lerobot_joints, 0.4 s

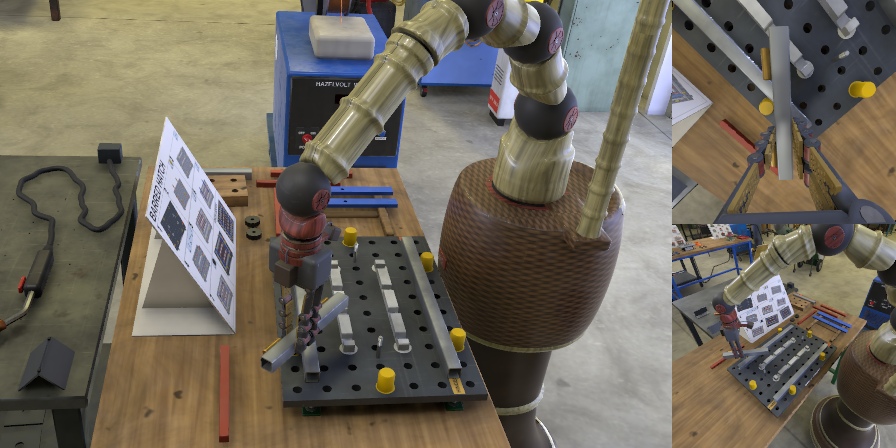R joints -37 34 24 70 0 52 -11, 582 421 121, -1 -1 -100, -75 67 0, 24. Torso joints 290. Base. Camera 694 1383 933, -14 -84 -52, -99 12 7
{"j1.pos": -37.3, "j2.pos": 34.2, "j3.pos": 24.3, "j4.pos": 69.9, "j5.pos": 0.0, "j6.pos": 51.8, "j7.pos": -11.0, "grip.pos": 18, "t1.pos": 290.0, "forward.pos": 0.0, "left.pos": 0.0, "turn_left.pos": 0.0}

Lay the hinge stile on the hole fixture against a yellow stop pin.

{"j1.pos": -38.9, "j2.pos": 31.8, "j3.pos": 25.4, "j4.pos": 72.6, "j5.pos": -0.2, "j6.pos": 50.6, "j7.pos": -26.6, "grip.pos": 0, "t1.pos": 290.0, "forward.pos": -0.1, "left.pos": 0.0, "turn_left.pos": 0.0}
